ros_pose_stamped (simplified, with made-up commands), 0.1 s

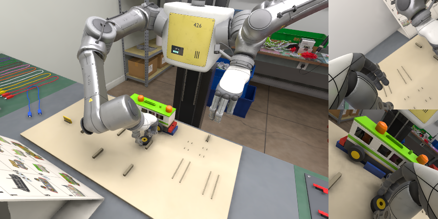R 561 38 30, -3 1 -100, -100 8 3, 29, tips 15 27 134, 26 72 135, 7 73 135, -11 44 66. L 473 257 184, 0 0 -100, -100 0 0, 33, tips 14 -26 134, 26 -75 135, 7 -75 135, -11 -44 71. Base. Camera 943 293 505, -73 -35 -59, -47 88 6
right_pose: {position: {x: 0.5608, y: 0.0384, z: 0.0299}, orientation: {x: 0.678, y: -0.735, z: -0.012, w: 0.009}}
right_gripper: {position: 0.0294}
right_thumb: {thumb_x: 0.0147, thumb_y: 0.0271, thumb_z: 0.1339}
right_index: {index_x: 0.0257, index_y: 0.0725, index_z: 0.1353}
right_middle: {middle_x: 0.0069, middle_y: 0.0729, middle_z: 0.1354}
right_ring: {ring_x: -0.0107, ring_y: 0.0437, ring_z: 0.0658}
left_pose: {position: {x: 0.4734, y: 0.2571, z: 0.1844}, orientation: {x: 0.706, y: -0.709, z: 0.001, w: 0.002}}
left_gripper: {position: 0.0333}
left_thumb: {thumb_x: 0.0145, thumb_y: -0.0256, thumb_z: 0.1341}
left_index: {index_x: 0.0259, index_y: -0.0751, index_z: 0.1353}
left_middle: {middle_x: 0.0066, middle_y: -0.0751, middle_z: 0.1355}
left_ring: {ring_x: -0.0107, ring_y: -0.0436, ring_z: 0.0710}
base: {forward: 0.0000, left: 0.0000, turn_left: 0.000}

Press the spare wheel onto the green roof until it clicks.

right_pose: {position: {x: 0.5607, y: 0.0384, z: 0.0300}, orientation: {x: 0.678, y: -0.735, z: -0.012, w: 0.009}}
right_gripper: {position: 0.0145}
right_thumb: {thumb_x: 0.0157, thumb_y: 0.0436, thumb_z: 0.1299}
right_index: {index_x: 0.0247, index_y: 0.0656, index_z: 0.1335}
right_middle: {middle_x: 0.0067, middle_y: 0.0641, middle_z: 0.1326}
right_ring: {ring_x: -0.0107, ring_y: 0.0447, ring_z: 0.0628}
left_pose: {position: {x: 0.4733, y: 0.2570, z: 0.1845}, orientation: {x: 0.706, y: -0.709, z: 0.001, w: 0.002}}
left_gripper: {position: 0.0329}
left_thumb: {thumb_x: 0.0146, thumb_y: -0.0255, thumb_z: 0.1341}
left_middle: {middle_x: 0.0066, middle_y: -0.0758, middle_z: 0.1354}
left_ring: {ring_x: -0.0112, ring_y: -0.0434, ring_z: 0.0707}
base: {forward: 0.0000, left: 0.0001, turn_left: 0.000}
